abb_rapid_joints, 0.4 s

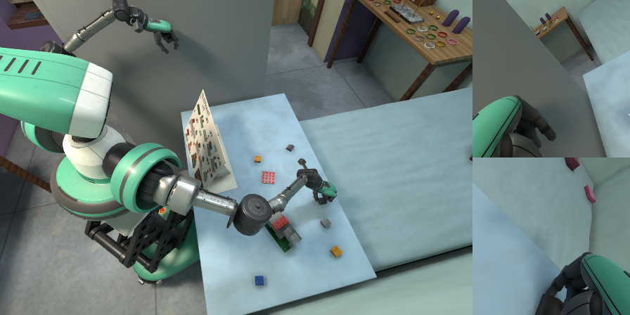R joints 44 72 -56 63 42 -51 55, 457 -688 735, -20 -17 -96, 65 -76 0, 14, tips 15 26 124, 16 67 125, 6 43 67, -9 40 59, -21 39 54. L joints 111 52 -75 100 87 -73 20, 559 146 1151, 11 -4 -99, -86 50 -11, 14, tips 15 -27 124, 15 -67 125, 7 -43 74, -10 -40 66, -21 -39 60. Torso joints 227. Base. Camera -54 -570 1697, 44 29 -85, 52 -85 -3
T_ROB_R: MoveAbsJ [43.9,71.9,-56.2,63.2,41.9,-51.0,55.4], vmax, fine, tool0;
T_ROB_R: g_MoveTo 14.1;
T_ROB_R: Set_thumb [15.0,26.1,123.7];
T_ROB_R: Set_index [15.6,67.2,124.9];
T_ROB_R: Set_middle [6.2,43.2,66.8];
T_ROB_R: Set_ring [-9.4,40.4,59.3];
T_ROB_R: Set_little [-21.0,39.5,53.8];
T_ROB_L: MoveAbsJ [111.5,52.0,-74.9,99.6,87.0,-72.8,20.2], vmax, fine, tool0;
T_ROB_L: g_MoveTo 13.7;
T_ROB_L: Set_thumb [15.0,-26.6,124.3];
T_ROB_L: Set_index [15.1,-67.1,125.1];
T_ROB_L: Set_middle [6.5,-43.5,73.7];
T_ROB_L: Set_ring [-9.7,-40.3,66.1];
T_ROB_L: Set_little [-21.0,-38.9,59.6];
Set_torso [226.6];
Set_base [0.0,0.0,0.0];

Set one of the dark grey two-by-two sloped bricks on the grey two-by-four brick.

T_ROB_R: MoveAbsJ [44.1,73.3,-55.7,64.8,42.7,-52.1,55.0], vmax, fine, tool0;
T_ROB_R: g_MoveTo 0.0;
T_ROB_R: Set_thumb [16.3,41.7,119.6];
T_ROB_R: Set_index [17.7,51.0,120.5];
T_ROB_R: Set_middle [6.2,43.3,63.3];
T_ROB_R: Set_ring [-10.0,41.0,57.6];
T_ROB_R: Set_little [-21.1,40.7,51.4];
T_ROB_L: g_MoveTo 13.6;
T_ROB_L: Set_thumb [15.1,-26.5,124.3];
T_ROB_L: Set_index [15.0,-67.3,125.1];
T_ROB_L: Set_middle [6.5,-43.6,73.9];
T_ROB_L: Set_ring [-9.8,-40.6,65.4];
T_ROB_L: Set_little [-21.2,-39.3,59.2];
Set_base [0.0,0.1,0.0];
